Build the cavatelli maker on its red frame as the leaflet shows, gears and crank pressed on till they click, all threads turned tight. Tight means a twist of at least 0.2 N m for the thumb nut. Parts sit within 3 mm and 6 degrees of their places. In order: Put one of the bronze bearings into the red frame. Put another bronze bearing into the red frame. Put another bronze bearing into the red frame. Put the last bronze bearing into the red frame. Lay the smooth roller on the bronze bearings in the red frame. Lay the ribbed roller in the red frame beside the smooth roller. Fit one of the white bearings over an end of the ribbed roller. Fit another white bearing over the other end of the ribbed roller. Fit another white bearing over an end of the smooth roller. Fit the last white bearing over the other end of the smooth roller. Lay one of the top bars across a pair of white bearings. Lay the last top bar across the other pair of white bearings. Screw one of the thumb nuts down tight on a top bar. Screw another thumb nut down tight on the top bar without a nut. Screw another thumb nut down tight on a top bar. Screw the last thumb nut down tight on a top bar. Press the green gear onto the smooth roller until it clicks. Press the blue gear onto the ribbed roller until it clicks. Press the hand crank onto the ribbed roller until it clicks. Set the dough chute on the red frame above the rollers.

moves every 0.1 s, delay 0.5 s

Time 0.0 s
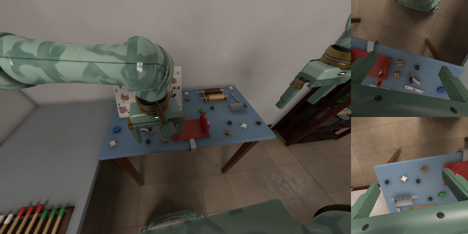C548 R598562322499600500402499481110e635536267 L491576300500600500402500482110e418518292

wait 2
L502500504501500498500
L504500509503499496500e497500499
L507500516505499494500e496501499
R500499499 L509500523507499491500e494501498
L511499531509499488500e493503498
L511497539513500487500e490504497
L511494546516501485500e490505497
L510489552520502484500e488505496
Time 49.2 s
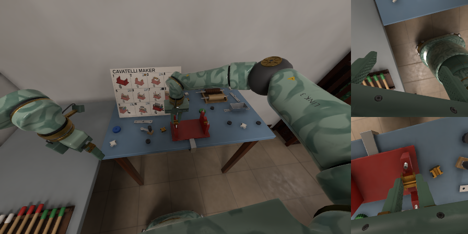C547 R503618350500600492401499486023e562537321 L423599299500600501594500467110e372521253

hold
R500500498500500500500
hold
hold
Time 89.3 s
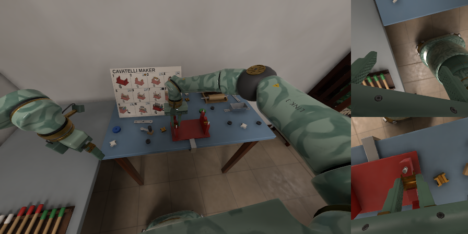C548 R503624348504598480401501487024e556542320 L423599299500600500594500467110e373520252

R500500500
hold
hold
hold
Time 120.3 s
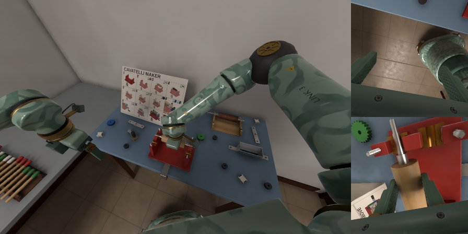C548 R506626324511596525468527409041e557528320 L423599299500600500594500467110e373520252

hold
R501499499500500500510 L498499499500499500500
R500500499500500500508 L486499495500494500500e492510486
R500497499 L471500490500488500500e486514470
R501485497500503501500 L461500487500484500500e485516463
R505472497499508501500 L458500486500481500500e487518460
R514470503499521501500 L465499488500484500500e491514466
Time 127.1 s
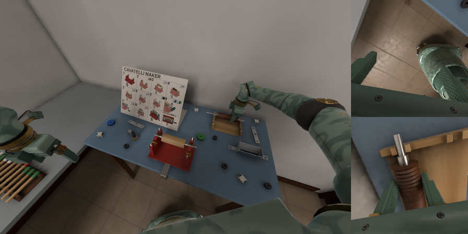C548 R591640373500600500469500405041e602558306 L401599293500600500600500499110e365530231

R456479472490458498500e486481513
R457482472490458497500
R457485473491459496500
R457487474492460495500
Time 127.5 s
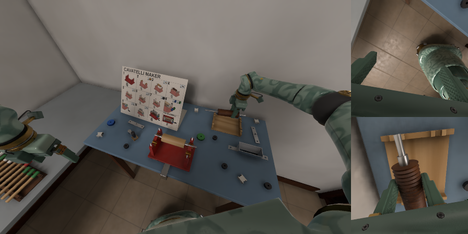C548 R584624369500600497486497401041e607549305 L401599293500600500600500499110e365530231

R458488475493460494500
R458489476494460493500
R459490477495461492500
R460492478497462491500
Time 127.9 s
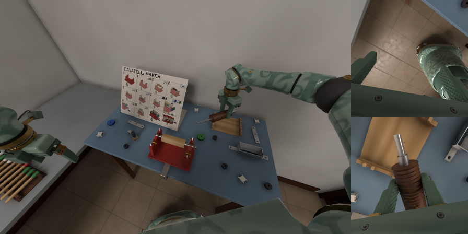C548 R567615358509598485543482411041e603541309 L401599293500600500600500499110e365530231

R461493478498463491500
R461494479499464492500
R461494481500465492500
R462496481501466492500
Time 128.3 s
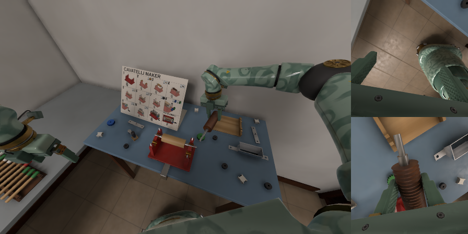C548 R549610348527595485582469452041e591535315 L401599293500600500600500499110e365530231

R462497482502466492500
R461497482503467493500
R461498483504468494500
R461500483504467494500
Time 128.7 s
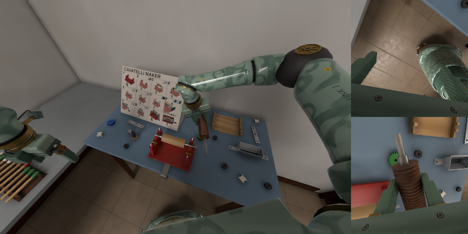C548 R533607339543590502590457502041e574529319 L401599293500600500600500499110e365530231

R462502483505468495500
R461504483506469496500
R461508482506473497500
R463513482504479497500
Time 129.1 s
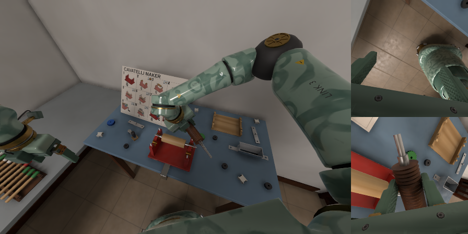C548 R516606332546584528572446543041e555524320 L401599293500600500600500499110e365530231

R474519487502487498500
R488521494501494500500
R497514498
hold
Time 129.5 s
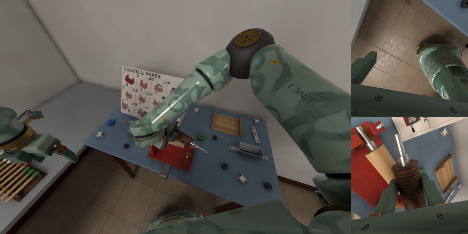C548 R500607325533578554541437566041e537522316 L401599293500600500600500499110e365530231

hold
hold
R501500499
R503502499501500499500
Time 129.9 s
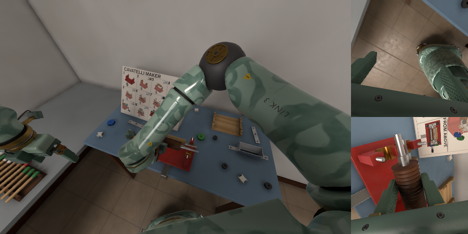C548 R488615320522574563525433570041e526527312 L402599293500600500600500499110e365530231

R504503498
R504503498
R504503498500500499500
R504504498
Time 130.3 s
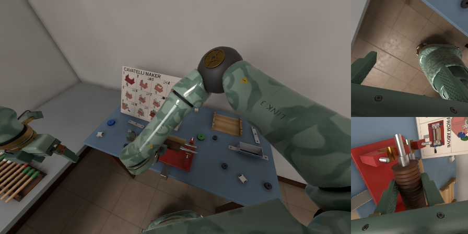C548 R488616320521575563525433570041e526528312 L401599293500600500600500499110e365530231

R504504498
R503503498
R502503499
R501505499500500499500
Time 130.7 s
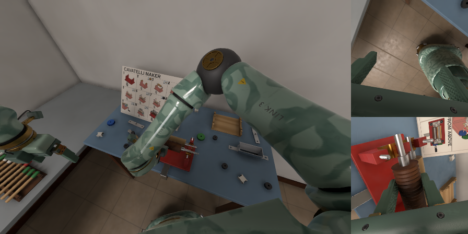C548 R489618319522574564524433570041e525529312 L401599293500600500600500499110e365530231

R501505499
R501505499
R500505500
R500505500
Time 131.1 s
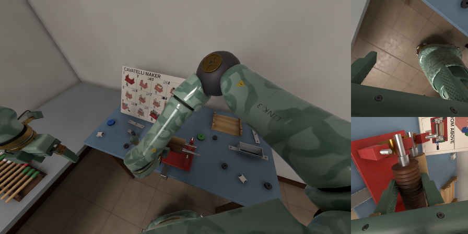C548 R491620319522574564524433570041e525530312 L401599293500600500600500499110e365530231

R500504499
R500504499
R501504499
hold
